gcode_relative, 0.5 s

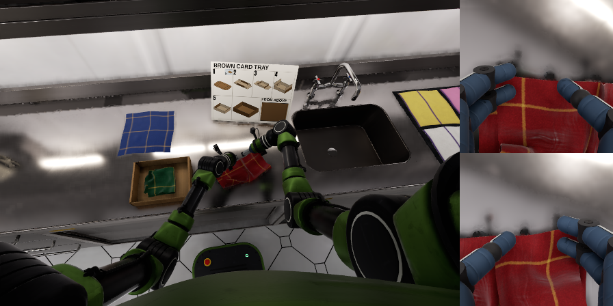R 578 -179 41, 30 24 -92, 40 -91 -11, 40, tips 0 -29 145, 12 28 147, -12 28 146. L 524 -50 39, 32 2 -95, 37 -92 10, 40, tips 0 29 145, 12 -28 146, -12 -28 146. Base. Camera 99 -11 928, 48 -7 -88, -15 -99 0

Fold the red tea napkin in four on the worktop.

T1 G91 G1 X-0.2 Y0.1 Z-12.1 A0.0 B0.0 C0.0 S39.5
T2 G91 G1 X0.1 Y-0.5 Z-9.6 A0.0 B0.0 C0.0 S39.7
